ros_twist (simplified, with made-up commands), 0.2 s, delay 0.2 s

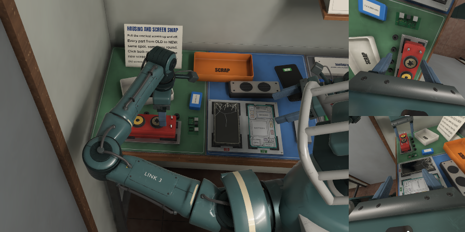R 365 4 148, 20 84 -51, 97 -24 -1, 78. L 459 317 86, 1 0 -100, -97 23 -1, 76. Base. Camera -308 417 1010, 62 -11 -77, -17 -98 0

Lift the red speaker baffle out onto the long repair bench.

right_twist: {linear: {x: 0.000, y: 0.000, z: 0.000}, angular: {x: 0.00, y: 0.00, z: 0.00}}
right_gripper: {position: 0.078}
left_twist: {linear: {x: -0.004, y: 0.021, z: -0.002}, angular: {x: -0.01, y: -0.01, z: -0.02}}
left_gripper: {position: 0.076}
cmd_vel: {linear: {x: 0.000, y: 0.000}, angular: {z: 0.00}}
